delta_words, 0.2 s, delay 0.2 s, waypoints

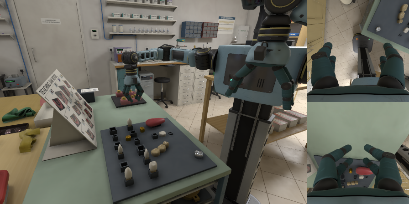R -109 311 828, 5 100 -7, 86 -1 51, 27, tips 18 -22 131, 19 22 131, -19 21 131, -19 -21 131. L 275 139 392, 0 100 0, -69 0 72, 112, tips 19 66 131, 19 -66 131, -19 -66 131, -19 66 131. Base. Camera 418, 0 37 93, 100 0 0

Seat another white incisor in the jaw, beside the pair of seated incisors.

R near 140 tipnear 4 cw 4 tipright 2 open 1t500499500i500500500m500500500r500502500 L right 1 tipaway 0 B501501500
